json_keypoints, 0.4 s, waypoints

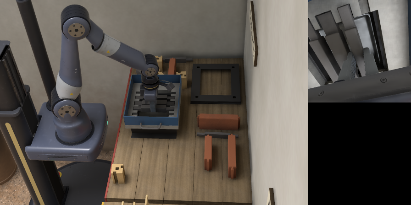R 384 98 106, 0 0 -100, 1 -100 0, 18. Base. Camera 642 -1259 1465, -13 71 -69, 99 11 -8
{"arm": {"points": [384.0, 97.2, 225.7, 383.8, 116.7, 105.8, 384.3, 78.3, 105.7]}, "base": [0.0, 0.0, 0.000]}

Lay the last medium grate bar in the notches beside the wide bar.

{"arm": {"points": [383.2, 97.4, 216.7, 383.1, 107.7, 96.8, 383.4, 87.7, 96.7]}, "base": [0.0, 0.1, 0.000]}
